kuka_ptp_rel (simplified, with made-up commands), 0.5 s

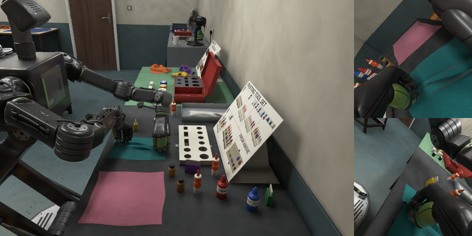R joints 79 32 -100 118 72 -44 3, 339 20 14, 1 0 -100, 7 100 0, 5, tips 15 39 122, 21 59 125, 4 60 125, -13 60 122, -28 62 110. L joints 59 14 -57 71 80 -75 -51, 515 -19 14, 3 -1 -100, 7 100 -1, 7, tips 15 -38 123, 21 -58 124, 4 -61 125, -13 -60 121, -27 -62 109. Torso joints 359. Base. Camera 584 -949 620, 1 90 -44, 100 0 2

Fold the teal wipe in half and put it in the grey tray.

R: PTP_REL {A1 -0.19, A2 -0.77, A3 0.08, A4 -0.38, A5 -0.45, A6 -0.12, A7 0.56}
R: GRIP(35.9)
R: SET_thumb({thumb_x -0.1, thumb_y -12.6, thumb_z 0.4})
R: SET_index({index_x 0.9, index_y 10.0, index_z -0.8})
R: SET_middle({middle_x 0.0, middle_y 7.8, middle_z -0.8})
R: SET_ring({ring_x 0.0, ring_y 5.2, ring_z 0.0})
R: SET_little({little_x -0.1, little_y 5.3, little_z 0.0})
L: PTP_REL {A1 0.13, A2 -0.50, A3 -0.12, A4 -0.17, A5 -0.24, A6 0.09, A7 0.35}
L: GRIP(35.5)
L: SET_thumb({thumb_x 0.3, thumb_y 11.9, thumb_z -0.5})
L: SET_index({index_x 1.0, index_y -10.8, index_z -0.5})
L: SET_middle({middle_x 0.1, middle_y -7.0, middle_z -0.7})
L: SET_ring({ring_x 0.0, ring_y -4.8, ring_z 0.0})
L: SET_little({little_x -0.1, little_y -4.7, little_z 0.0})
